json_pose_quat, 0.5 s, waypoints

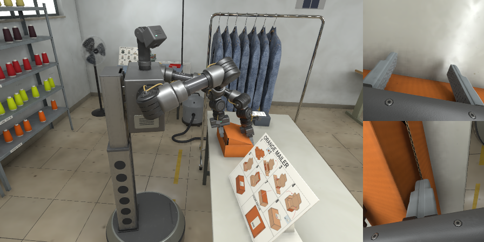R 493 -4 92, 23 -3 -97, -97 12 -23, 0. L 689 -5 34, 32 -6 -95, -14 -99 1, 80. Base. Camera 53 -1151 795, 14 88 -45, 99 -15 2
{"right": {"position": [0.493, -0.004, 0.092], "rotation": [0.077, -0.659, 0.743, -0.086], "gripper": 0.000}, "left": {"position": [0.689, -0.005, 0.034], "rotation": [0.018, 0.984, -0.068, 0.162], "gripper": 0.080}, "base": [0.000, 0.000, 0.000]}

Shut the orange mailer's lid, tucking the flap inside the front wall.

{"right": {"position": [0.472, -0.007, 0.080], "rotation": [-0.016, -0.663, 0.748, 0.016]}, "left": {"position": [0.690, -0.004, 0.025], "rotation": [0.015, 0.982, -0.072, 0.172]}}
